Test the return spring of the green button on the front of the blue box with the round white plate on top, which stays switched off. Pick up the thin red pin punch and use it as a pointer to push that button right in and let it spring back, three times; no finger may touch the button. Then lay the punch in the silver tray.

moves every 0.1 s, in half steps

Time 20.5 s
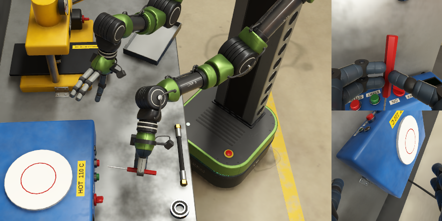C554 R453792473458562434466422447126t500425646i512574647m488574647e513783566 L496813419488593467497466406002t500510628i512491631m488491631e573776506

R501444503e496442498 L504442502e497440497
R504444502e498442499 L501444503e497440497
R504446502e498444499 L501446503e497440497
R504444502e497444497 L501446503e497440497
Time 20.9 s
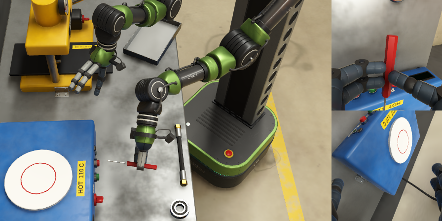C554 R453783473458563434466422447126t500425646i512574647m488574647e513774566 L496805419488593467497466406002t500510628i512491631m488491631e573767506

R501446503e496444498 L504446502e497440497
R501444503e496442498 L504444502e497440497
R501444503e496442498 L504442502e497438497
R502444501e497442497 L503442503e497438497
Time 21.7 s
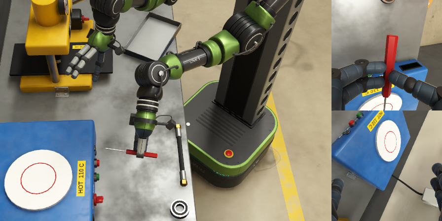C554 R453765473458563435466422447126t500425646i512574647m488574647e513757566 L496787419488593467497466406003t500511629i512491631m488491631e573749506

R503444503e496442498 L504442502e497440497
R502446501e496442498 L503444503e497440497
R502452501e498444499 L503452503e497440497
R502462501e499450502 L503462503e497444497
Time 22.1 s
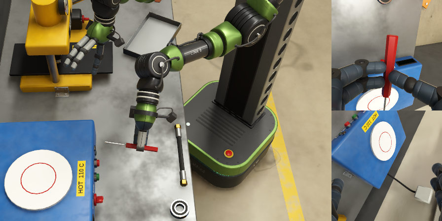C554 R453757473458563434466422447126t500425646i512574647m488574647e513748566 L496779419488593467497466406003t500511629i512491631m488491631e573740506

R501474503 L504474502e497460497
hold
R503494503
hold
hold
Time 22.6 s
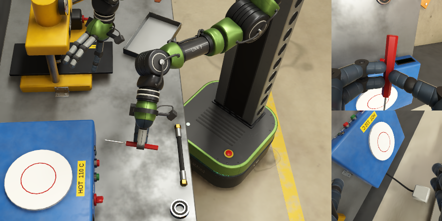C554 R453755473458563435466422447126t500425646i512574647m488574647e513744566 L496777419488593467497466406003t500511629i512491631m488491631e573736506

L500506522498504499500
L497516544499510497500
L496530572500518496500
L494538591500524496500
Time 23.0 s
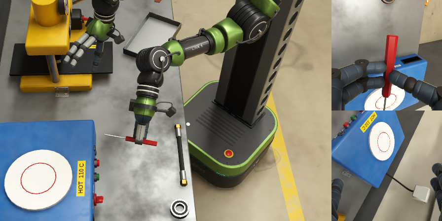C554 R453755473458563435466422447126t500425646i512574647m488574647e513744566 L495780426487594467491466406003t500511629i512491631m488491631e575740510

L493546610500528494500
L493552621500532494500
L494554628499534493500
L497556631499534493500
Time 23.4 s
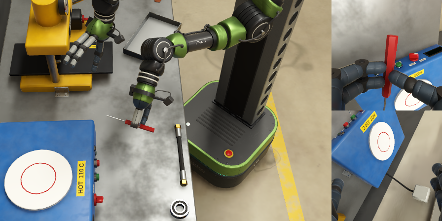C554 R453755473458563434466422447126t500425646i512574647m488574647e513744566 L494789446485594469473466410003t500511629i512491631m488491631e581750520

L499554630500534494500
L501554631500536494500
L501554631500536494500
R502498501 L502552633500536496500
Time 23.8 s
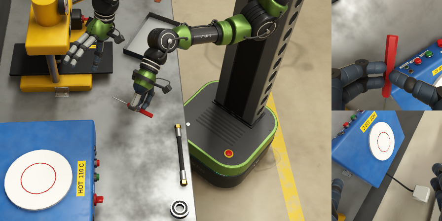C554 R453755473458563434466422447126t500425646i512574647m488574647e513744566 L493798467483594472454467417003t500511629i512491631m488491631e590758531

L502552633502536496500m500518482
L504550634502536496500
L507550633502538494500
L507550633502538494500
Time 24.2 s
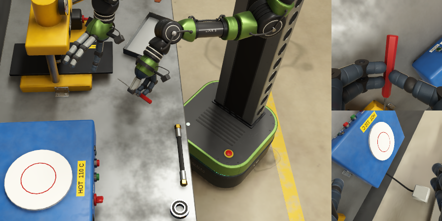C554 R453755473458563434466422447126t500425646i512574647m488574647e513744566 L494807489480595476437469429003t500511629i512491631m488491631e598764539

L509548634502538496500
L509548634502538496500
L511548635502540496500
L511548635502540496500
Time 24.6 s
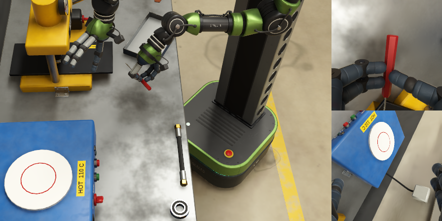C554 R453755473458563434466422447126t500425646i512574647m488574647e513744566 L495815511478596481422471444003t500511629i512491631m488491631e606767545

L513548634502540496500
L513546634502538496500
L513544634502538494500
L512540635502538494500
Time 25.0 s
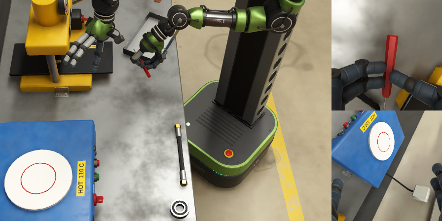C554 R453755473458563434466422447126t500425646i512574647m488574647e513744566 L496823533477596487411474463003t500511629i512491631m488491631e611768549

L512538637502538494500
L509534638503538493500
L506528635504538491500
L504522630505536489500
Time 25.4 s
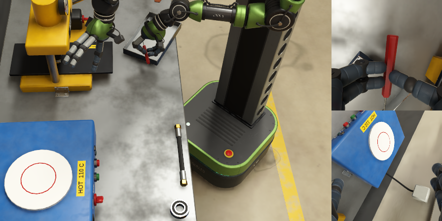C554 R453755473458563434466422447126t500425646i512574647m488574647e513744566 L498829556479598492404478482003t500511629i512491631m488491631e612768552

L502516618505532487500
L501510605506528485500
L500504587505524483500
L499500569505520483500
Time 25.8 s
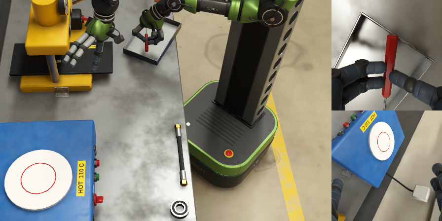C554 R453755473458563434466422447126t500425646i512574647m488574647e513744566 L498831573487599498401487497003t500512629i512491631m488491631e607767555

L499498543505514487500
L501498522
hold
hold
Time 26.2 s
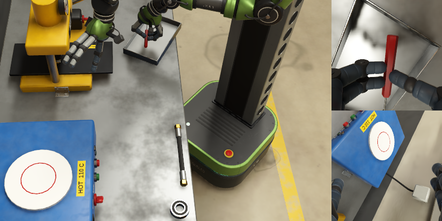C554 R453755473458563434466422447126t500425646i512574647m488574647e513744566 L497831577491600500400491502003t500512629i512491631m488491631e604766556

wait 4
L503500499
hold
hold
L508512501
L514526504
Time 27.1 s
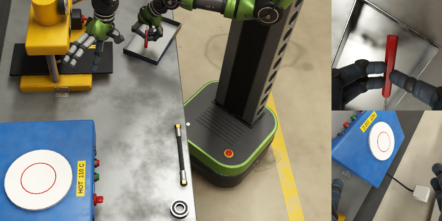C554 R453755473458563434466422447126t500425646i512574647m488574647e513744566 L498831577491600500400491502003t500512629i512491631m488491631e604766556

L516542504
L512548503
L508548501
L506542502
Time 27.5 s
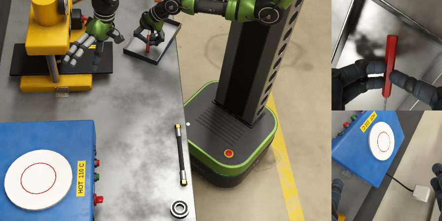C554 R453755473458563434466422447126t500425646i512574647m488574647e513744566 L499839577492600500400492502003t500512629i512491631m488491631e604766556

L504532502
L504522502
L502512501t500489495i500514489
hold
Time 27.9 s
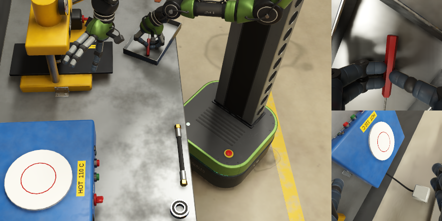C554 R453755473458563434466422447126t500425646i512574647m488574647e513744566 L500843577491600500400491502003t500512629i512491631m488491631e603766557

hold
hold
Lt500492497i500511493m500514490
Lt500497499i500504498m500505496
Lt500501500i500499500m500499500
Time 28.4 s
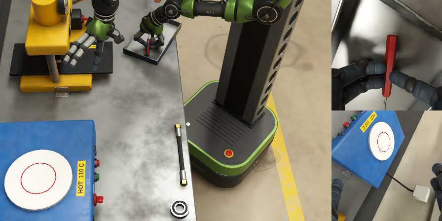C554 R453755473458563434466422447126t500425646i512574647m488574647e513744566 L499843577491600500400491502004t500512630i512491631m488491631e603766557

L504502500t500502500i500498500m500498500
Lt500503500i500496500m500496500
L504502500t500504500i500495500m500495500
Lt500510500i500490500m500490500
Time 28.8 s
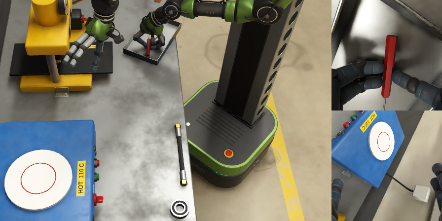C554 R453755473458563434466422447126t500425646i512574647m488574647e513744566 L500844577491600500400491502011t500515630i512487631m488487631e603766557

Lt500510500
Lt500505500
hold
L502496501t500499500
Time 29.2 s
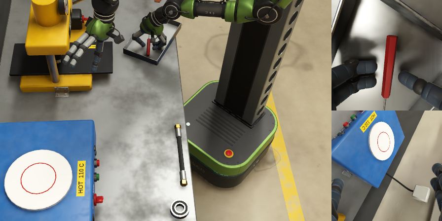C554 R453755473458563434466422447126t500425646i512574647m488574647e513744566 L500844577491600500400491502027t500524630i512479631m488479631e603766557

L502488501t500499500
L504474502
L504456502
L502442501
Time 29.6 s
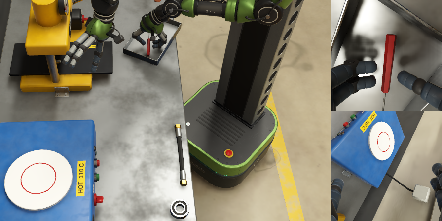C554 R453755473458563434466422447126t500425646i512574647m488574647e513744566 L500840577491600500400491502026t500523630i512479631m488479631e604766556

L502438501
L502444501
L502462501
hold
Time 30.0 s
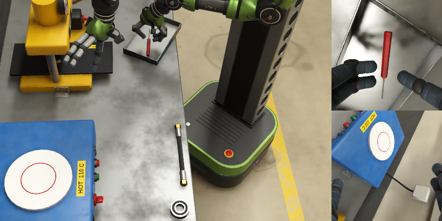C554 R453755473458562434466422447126t500425646i512574647m488574647e513744566 L500831577491600500400491502026t500523630i512479631m488479631e605767556

hold
hold
hold
L516494492500496500500
L532488481499494502500
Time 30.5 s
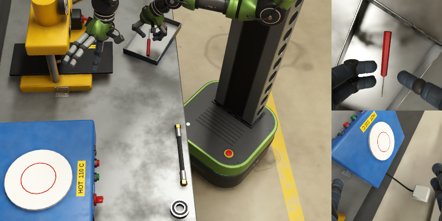C554 R453755473458563434466422447126t500425646i512574647m488574647e513744566 L500830577491600500400491501026t500523630i512479631m488479631e606767556

L550480469499490502500
L563472459500490500500
L576464449500488500500
L582460444500486500500
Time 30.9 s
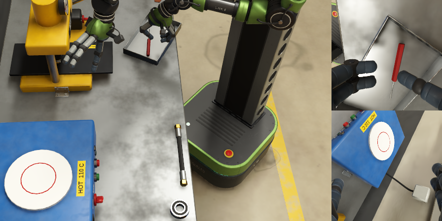C554 R453755473458562434466422447126t500425646i512574647m488574647e513744566 L509827571491600500401491496026t500523630i512479631m488479631e616769553

L583456442498486499500
L578456444498486499500
L570460452498488499500
L560464456500490500500
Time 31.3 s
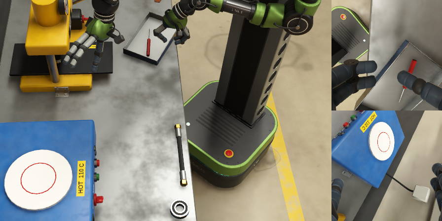C554 R453755473458562434466422447126t500425646i512574647m488574647e513744566 L522820561491600499401491488026t500523630i512479631m488479631e629771550

L550470465501492498500
L540476471
L525484482498496499500
L515492491498498499500
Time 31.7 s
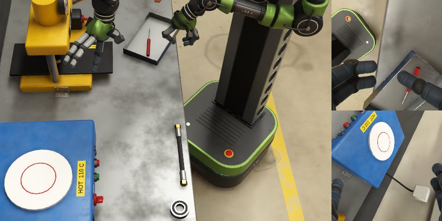C554 R453755473458563434466422447126t500425646i512574647m488574647e513744566 L529815556491600499402491484026t500523630i512479631m488479631e636771549

L505496498
hold
hold
hold
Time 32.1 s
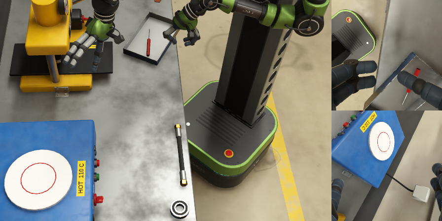C554 R453755473458563434466422447126t500425646i512574647m488574647e513744566 L529815555491600498402491484026t500523630i512479631m488479631e637771549

hold
L501500503
hold
hold
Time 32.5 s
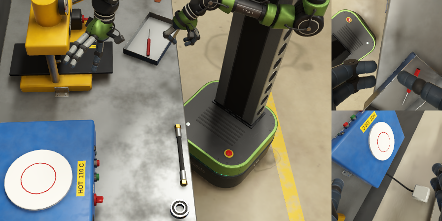C554 R453755473458563434466422447126t500425646i512574647m488574647e513744566 L529815555491600498402491484026t500523630i512479631m488479631e636771549

done
